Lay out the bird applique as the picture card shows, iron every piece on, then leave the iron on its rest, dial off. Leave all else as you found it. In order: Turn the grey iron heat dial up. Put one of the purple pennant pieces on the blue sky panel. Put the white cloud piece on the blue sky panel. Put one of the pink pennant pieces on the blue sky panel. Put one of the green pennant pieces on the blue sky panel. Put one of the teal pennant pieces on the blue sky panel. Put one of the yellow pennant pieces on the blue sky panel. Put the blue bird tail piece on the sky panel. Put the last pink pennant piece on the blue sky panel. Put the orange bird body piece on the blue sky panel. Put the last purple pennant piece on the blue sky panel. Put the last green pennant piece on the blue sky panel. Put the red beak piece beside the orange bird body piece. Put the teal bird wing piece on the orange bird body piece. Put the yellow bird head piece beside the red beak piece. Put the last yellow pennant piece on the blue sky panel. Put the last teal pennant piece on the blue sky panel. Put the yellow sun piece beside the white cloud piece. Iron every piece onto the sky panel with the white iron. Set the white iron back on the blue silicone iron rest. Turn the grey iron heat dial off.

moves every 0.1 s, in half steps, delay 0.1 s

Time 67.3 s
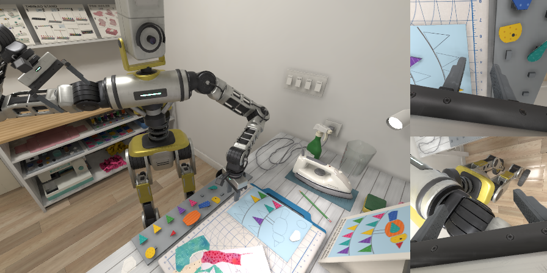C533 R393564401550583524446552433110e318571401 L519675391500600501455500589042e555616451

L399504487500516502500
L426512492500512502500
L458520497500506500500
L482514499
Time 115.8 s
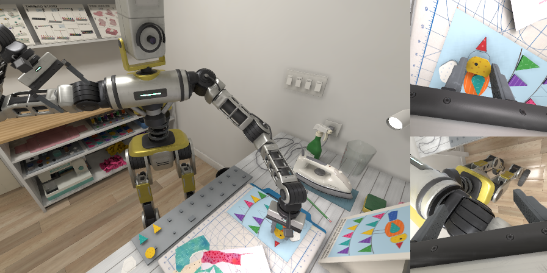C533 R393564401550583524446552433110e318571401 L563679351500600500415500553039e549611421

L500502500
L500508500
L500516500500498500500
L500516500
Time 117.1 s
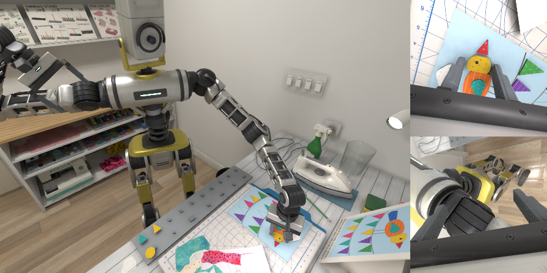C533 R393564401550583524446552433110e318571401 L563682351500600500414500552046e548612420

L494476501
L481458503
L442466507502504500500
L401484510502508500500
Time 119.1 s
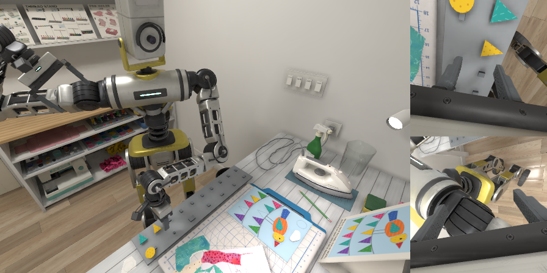C533 R392564401550583524446551433110e318571401 L452675361501600500431500572054e508629409

L475512502
L494504501
hold
hold
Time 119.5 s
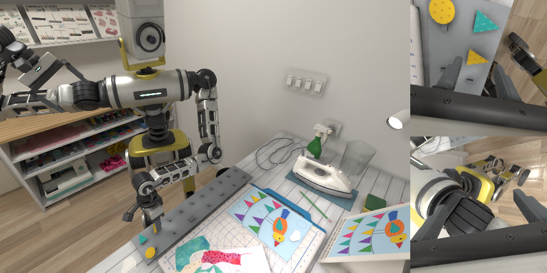C533 R393564401550583524446552433110e318571401 L447678362500600500431500573054e502629408

L500514498
L500526498500502502500
L500528500
L500522500500500500500
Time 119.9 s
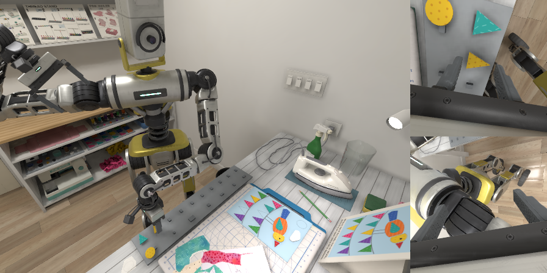C533 R393564401550583524446552433110e318571401 L447682361500600500432500573054e502630409

L500514500
L500506500500500500482
hold
hold
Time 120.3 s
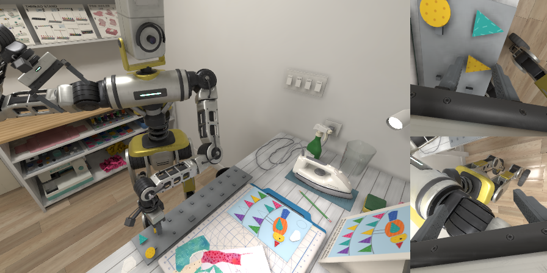C533 R393564401550583524446552433110e318571401 L447684361500600500432500573039e502630409

hold
L500496500
L502478500500500500494
L510458502
L546458506
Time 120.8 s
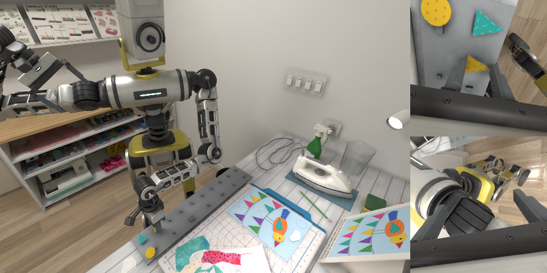C533 R392564401550583524446552433110e318571401 L448680362500600500432500573039e503629409

L585468512
L607484516
L615496517
L617502516
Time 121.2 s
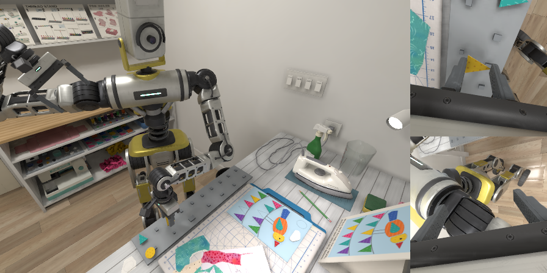C533 R393564401550583524446552433110e318571401 L467675364499600500432500573039e521629416

L617502516
L619500518
L619500518
L617500516
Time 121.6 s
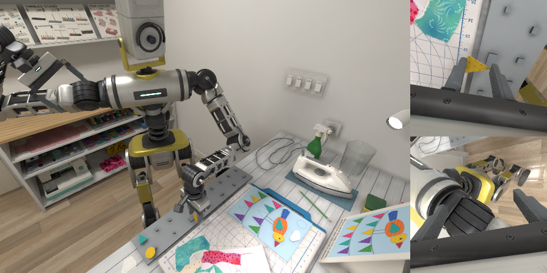C533 R393564401550583524446552433110e318571401 L490675367499600500432500573039e535627424

L617500516
L617500516
L617500516
L617500516
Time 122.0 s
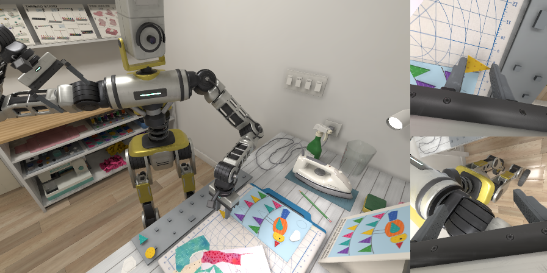C533 R393564401550583524446552433110e318571401 L516675371499600500432500573039e549619435

L617502518
L617502518
L609504516
L579516511
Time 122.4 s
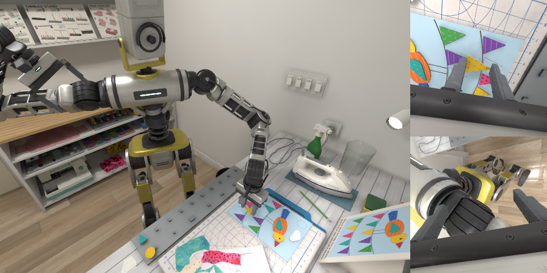C533 R393564401550583524446552433110e318571401 L542675375499600500432499573039e558611445

L543526507
L518520503
hold
hold
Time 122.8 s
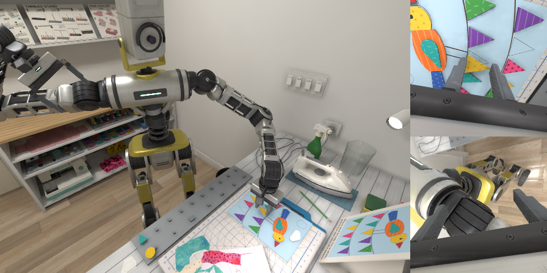C533 R393564401550583524446552433110e318571401 L554679377499600500432499573039e559609447

hold
hold
L500508498500498500500
L500518498
L500516498
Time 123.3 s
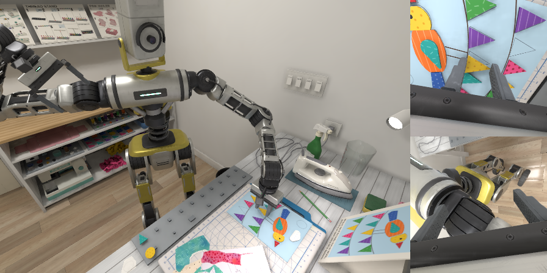C533 R392564401550583524446552433110e318571401 L554680376500600500431500573039e559610447

L500510500
hold
L500502500500498500510
L500500500500498500507
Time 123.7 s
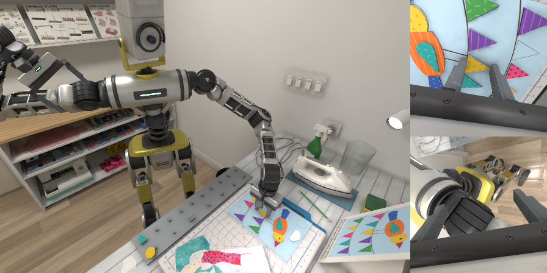C533 R393564401550583524446552433110e318571401 L554682376500600500431500572039e558611446

L500500500
hold
L502496500
L503474496
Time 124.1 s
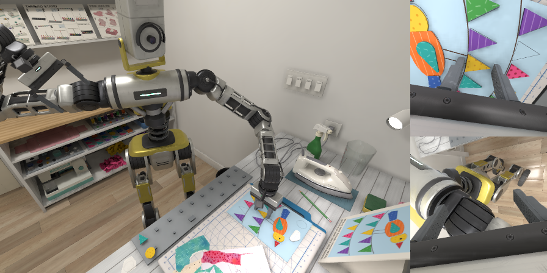C533 R393564401550583524446552433110e318571401 L554682376500600500430500572046e558610446

L510452488500496500494
L538458456500472500500
L561478427500448500500
L554498432500452500500
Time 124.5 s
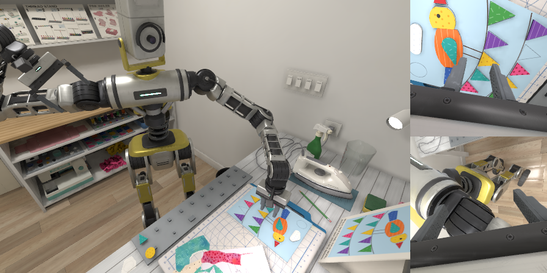C533 R392564401550583524446551433110e318571401 L560674370500600500421500561040e559609443

L538510454500468498500
L520510477500484498500
hold
hold
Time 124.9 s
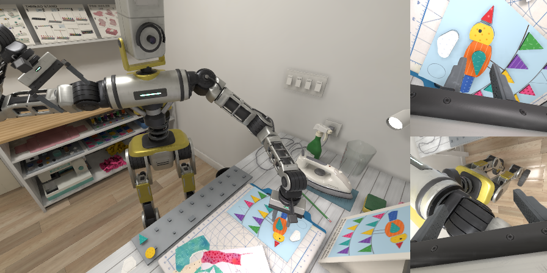C533 R392564401550583524446552433110e318571401 L567676361500600501410500543040e555610431

L500500500498500500500
hold
L500502500
L500514500
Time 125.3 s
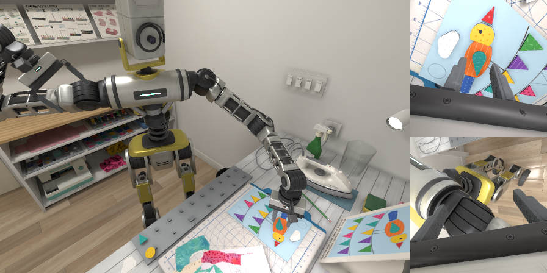C533 R393564401550583524446552433110e318571401 L567676361500600500410500543040e555610431

L502526502
L502528502
L500522500
L498514500
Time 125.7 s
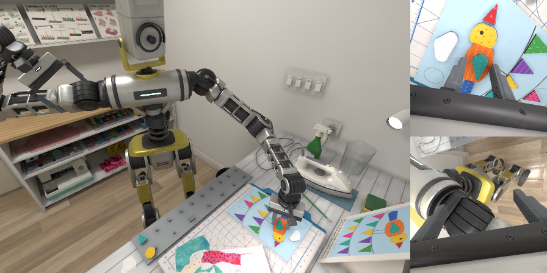C533 R393564401550583524446552433110e318571401 L567681361500600500410500543040e554612431

hold
hold
L502500500500500500481
hold
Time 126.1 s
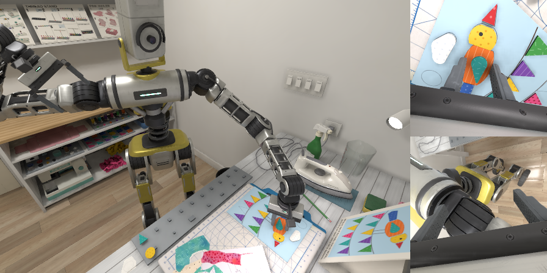C533 R393564401550583524446552433110e318571401 L567682361500600500410500543026e553612431

hold
hold
L500498500500500500495
L500484498500502500500
L502472498500504500500
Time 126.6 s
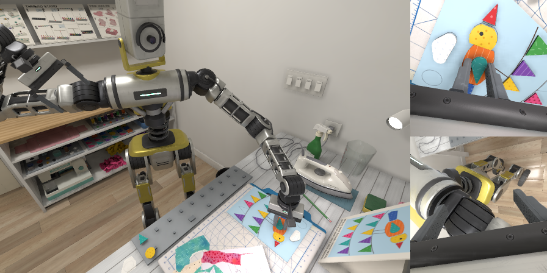C533 R393564401550583524446552433110e318571401 L567680361500600500410500544025e553612431

L502480498500512500500
L503494496500518500500
L503502496500514500500
hold
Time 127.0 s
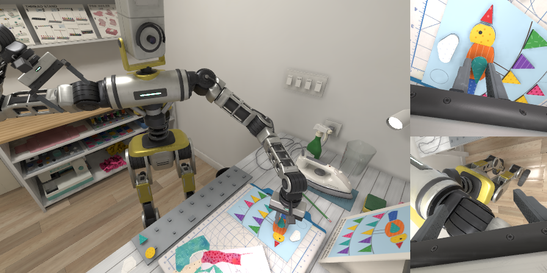C533 R393564401550583524446552433110e318571401 L568678360500600500414500552025e554611431

L500500500
hold
L500502502
L500510502e502498500
L500518502500498500500e500500498
L500516502
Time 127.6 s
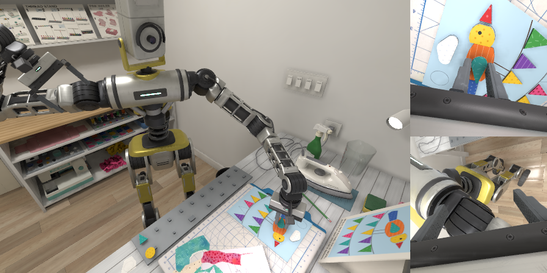C533 R392564401550583524446552433110e318571401 L568679361500600500415500553025e554611430

L498512502
hold
L500502500500500500510
L500500500500500500507
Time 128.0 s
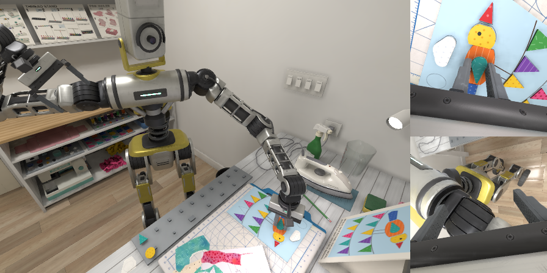C533 R393564401550583524446552433110e318571401 L568681361500600500414500552025e554611430

hold
L500500500
hold
hold
L498496500500500500522
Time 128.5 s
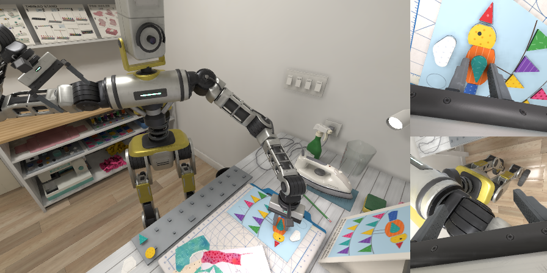C533 R393564401550583524446552433110e318571401 L568682361500600500414500552032e554611430

L494478499
L480460499
L438466496500504500500
L398484493502508500500
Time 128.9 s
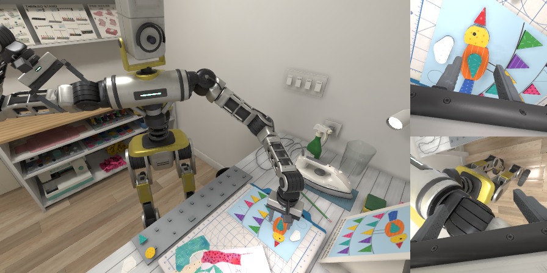C533 R393564401550583524446552433110e318571401 L564676361500600499415501552054e555610431

L380496490502508500500
L376498491500506500500
L374500491500508500500
L376500491500508502500
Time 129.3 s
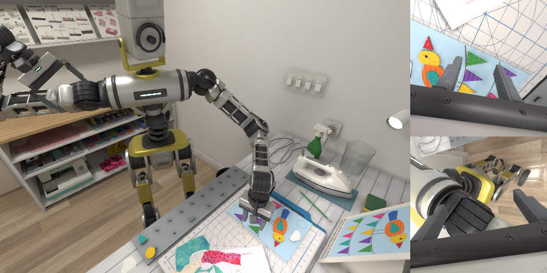C533 R393564401550583524446552433110e318571401 L537675359501600500418501557054e551614430

L376500491500508502500
L376500491502508500500
L376500489502506500500
L376500489500506500500
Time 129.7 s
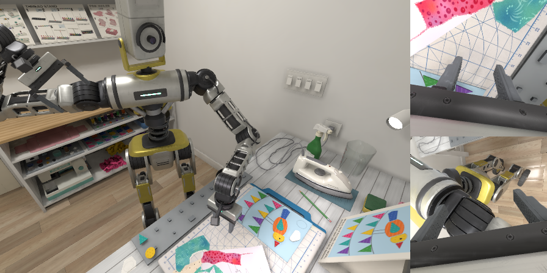C533 R393564401550583524446552433110e318571401 L509675357500600500421500562054e542620423

L376500491500508500500
L376500491500508502500
L376500491500508502500
L376500491500508500500
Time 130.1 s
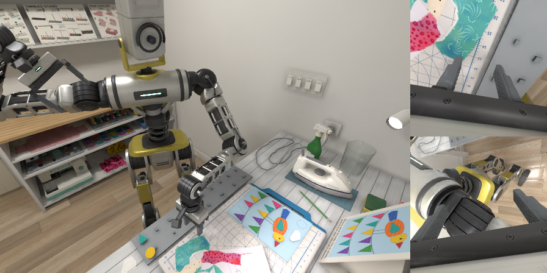C533 R393564401550583524446551433110e318571401 L478675354500600500425500567054e523626411

L376500491500508500500
L376500491500508500500
L376500491500506500500
L382502490500506502500
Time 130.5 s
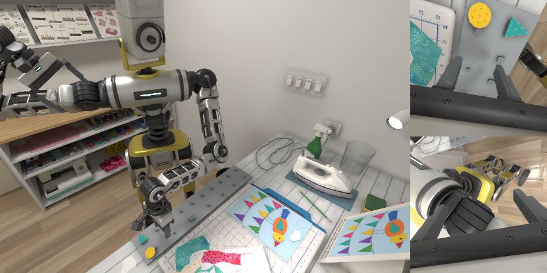C533 R393564401550583524446551433110e318571401 L454675353500600501429500570054e507625404

L412510493498506502500
L446518497498504500500
L474514498
hold
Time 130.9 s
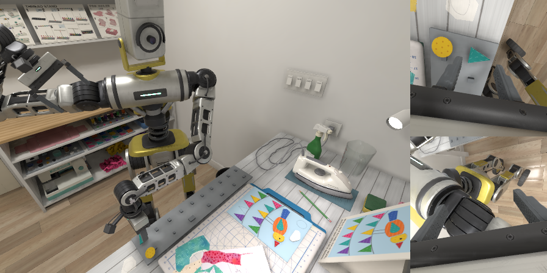C533 R393564401550583524446551433110e318571401 L436677352500600500431500573054e490622400

hold
hold
hold
L500514500
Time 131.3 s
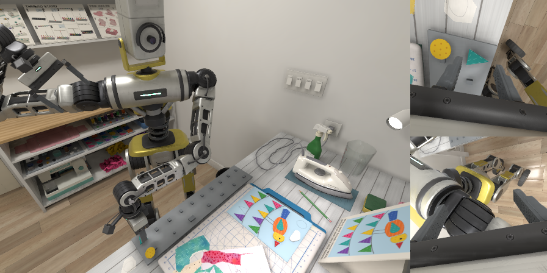C533 R393564401550583524446552433110e318571401 L436677351500600500431500573054e489622400

L502526498
L502528500
L500522500
L498514500
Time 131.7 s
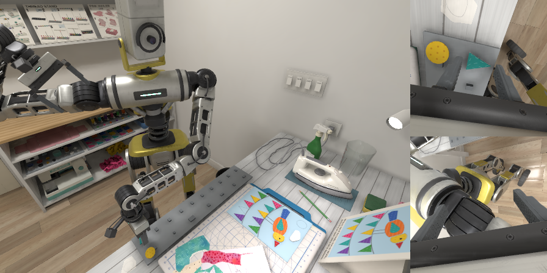C533 R393564401550583524446552433110e318571401 L437683351500600500431500573054e489623401

L498506500500500502482
hold
hold
L500500500500500500494
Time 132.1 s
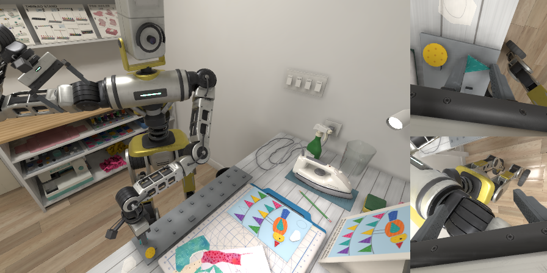C533 R393564401550583524446552433110e318571401 L436684351499600500431500573039e488623401

L500496500
L502478500e510494491
L510460504
L542460513
L577468523502498500500
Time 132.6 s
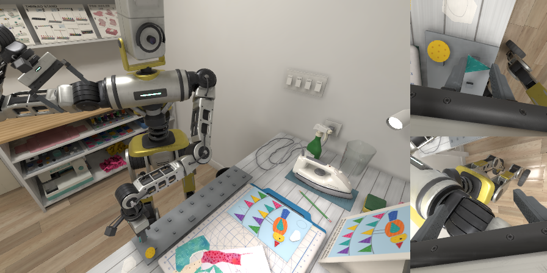C533 R392564401550583524446552433110e318571401 L437679352499600500432500573039e491623400

L601484529502496500500
L608496532502496498500
L610502535502496498500
L612502535500496500500
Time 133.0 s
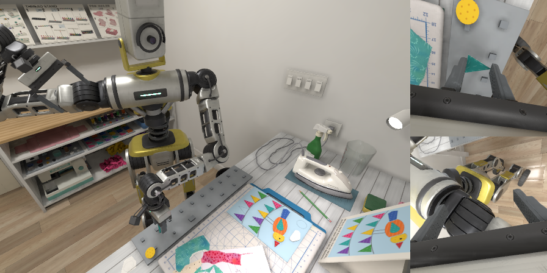C533 R393564401550583524446552433110e318571401 L460675359499600500430499571039e515627409

L612502535500496500500
L610500535
L610500535502496498500
L610500535500496500500
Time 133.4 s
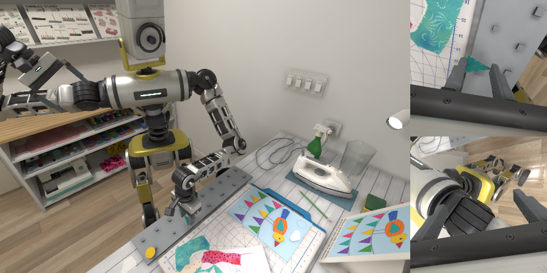C533 R393564401550583524446552433110e318571401 L482675365499600500428500569039e530627419

L610500533500496500500
L610502533500496500500
L610502533500496500500
L608500534500496498500
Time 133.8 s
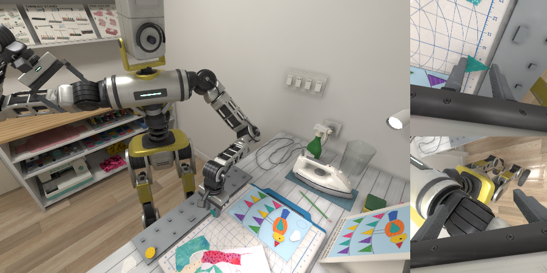C533 R393564401550583524446552433110e318571401 L507675373499600500426500567039e546622433

L608500534500496498500
L600504531500496500500
L571518522
L540528513
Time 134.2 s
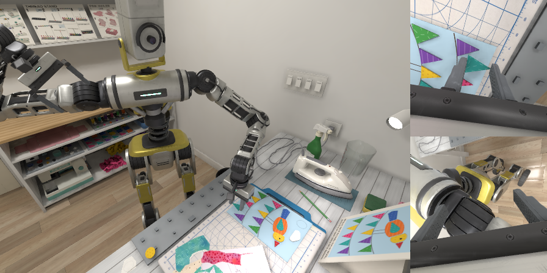C533 R393564401550583524446552433110e318571401 L530675380499600500424500565039e557612447

L517518505
L504506501
hold
hold
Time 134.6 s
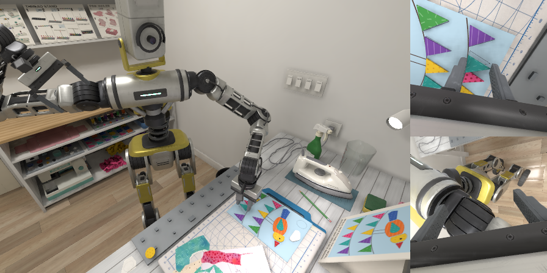C533 R392564401550583524446552433110e318571401 L536679382500600500424500565039e558611449

L500510500502496500500
L500518500
L498516500500498498500
L500510500
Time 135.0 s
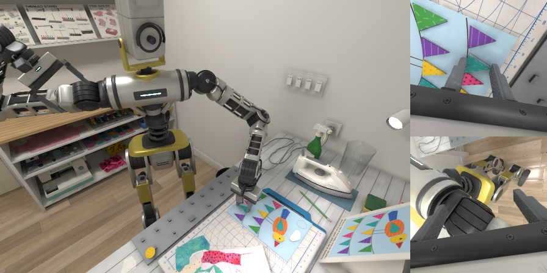C533 R393564401550583524446552433110e318571401 L535681382499600501423499563039e557612449

hold
L500502500500500500510
L500500500500500500507
hold
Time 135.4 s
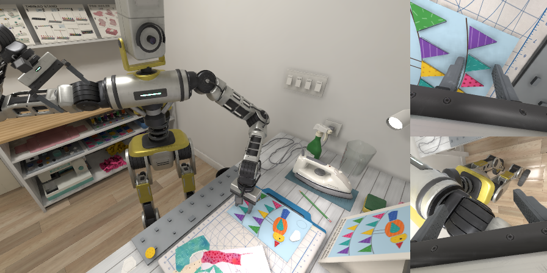C533 R393564401550583524446552433110e318571401 L535682382500600501422500563046e557613449

L500500500
L498496500
L496478497
L487460492500500500504
L453464476500502500500e493504468
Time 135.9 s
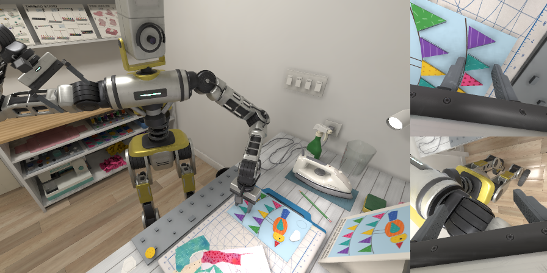C533 R393564401550583524446552433110e318571401 L535680382500600500422500563046e557612449

L416478457500504500500
L397490448500506500500
L391498447500506500500
L391500447500506500500
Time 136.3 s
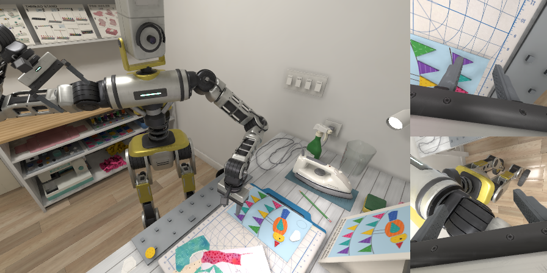C533 R392564401550583524446552433110e318571401 L519675374500600500424500565050e552617438

L393500448500506500500
L393500448500506500500
L392500445500506500500
L392498445500506502500
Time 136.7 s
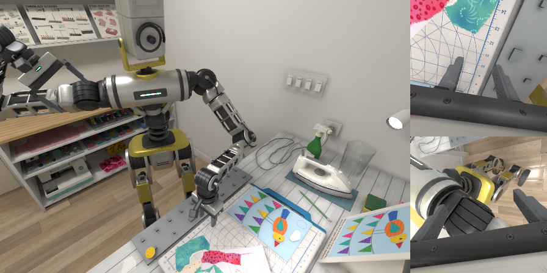C533 R393564401550583524446551433110e318571401 L492675360500600501428500569050e531624416

L391498447500506502500
L393500448498506500500
L393500448498506500500
L393500448500506500500
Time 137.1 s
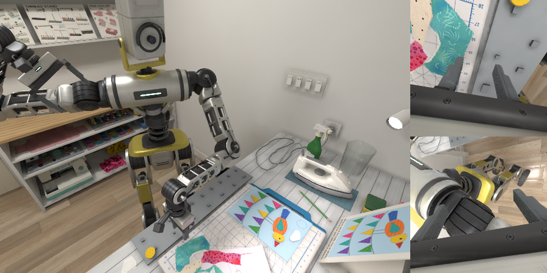C533 R393564401550583524446551433110e318571401 L468675348500600501431500572050e511622402

L399502451500506502500
L427514463
L459524479498502500500
L483518491
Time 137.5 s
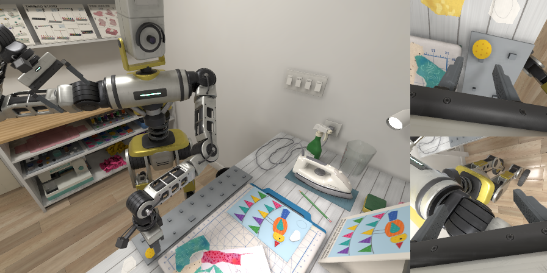C533 R392564401550583524446551433110e318571401 L450676340500600501433499575050e495617395

hold
hold
hold
L500516498500500502500
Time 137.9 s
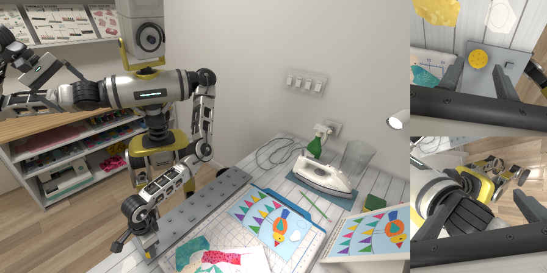C533 R393564401550583524446552433110e318571401 L448678339500600501434500575050e492616395

L501530496498502502500
L502532498
L502524500
L500514500
